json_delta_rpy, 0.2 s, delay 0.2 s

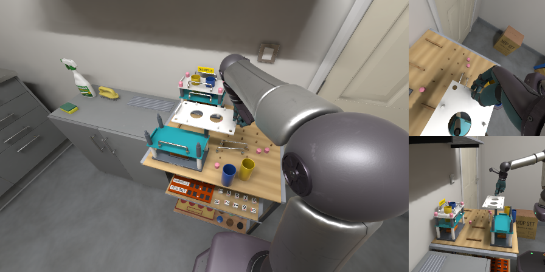R 504 184 1085, 23 34 -91, -2 -93 -36, 1, tips 15 38 124, 23 53 125, 6 55 125, -9 41 58, -21 38 54. Base. Camera 17 177 1517, 64 19 -75, 28 -96 0

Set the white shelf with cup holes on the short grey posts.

{"arm": {"position": {"x": -19.5, "y": 32.8, "z": -4.8}, "rotation": {"roll": 0.0, "pitch": -0.1, "yaw": 0.1}, "grip": 0.00}}
